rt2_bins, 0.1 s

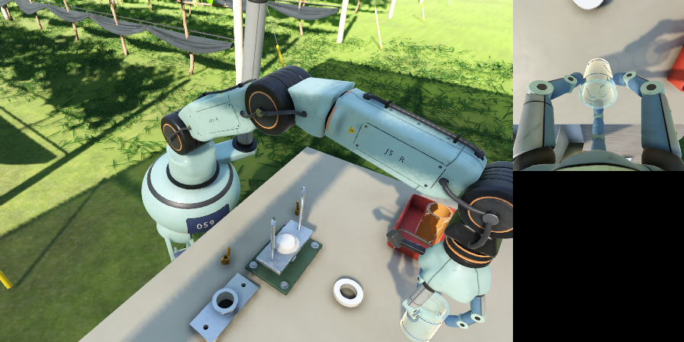R 609 196 78, 0 0 -100, 12 99 0, 51, tips 0 -34 147, 28 16 147, -29 16 147. Camera 705 -198 581, -70 39 -60, 49 87 0

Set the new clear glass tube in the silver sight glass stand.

0 128 128 128 128 128 128 196 128 132 126 123 125 126 133 125 126
